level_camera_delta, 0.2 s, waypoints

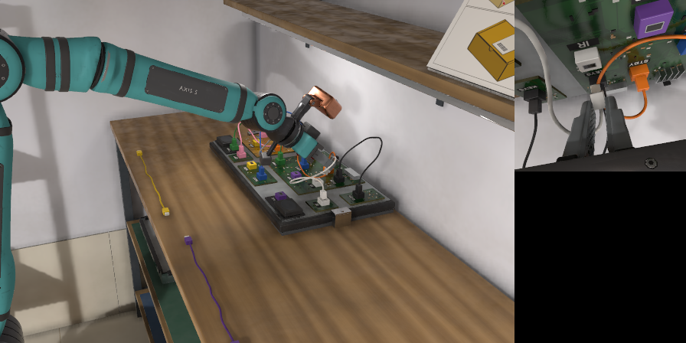R 163 528 1211, 70 67 27, -36 0 93, 13. Base. Camera 616, 0 41 91, 100 1 0

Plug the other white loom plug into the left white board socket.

R500500500500500500487 B500500500
